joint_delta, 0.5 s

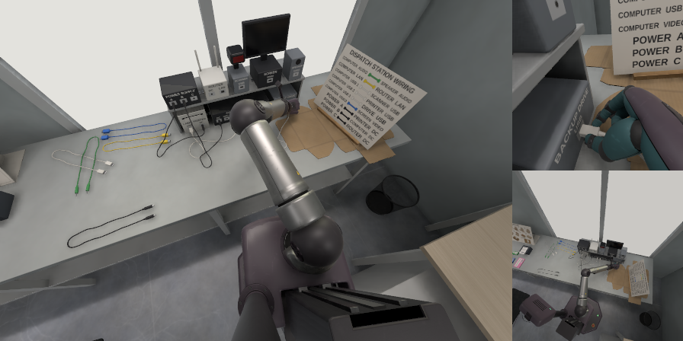R joints -22 77 -45 70 -16 5 133, 792 -109 40, 67 12 -74, 18 -98 0, 3, tips 17 34 124, 15 60 126, 6 45 62, -10 43 56, -22 42 51. Torso joints 685. Base. Head -6 61. Camera 9 147 753, 48 -6 -87, -11 -99 0

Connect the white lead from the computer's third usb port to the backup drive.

R500500500501500501500511t499491500i500507500m500499506r500498506l501497504 B500500500
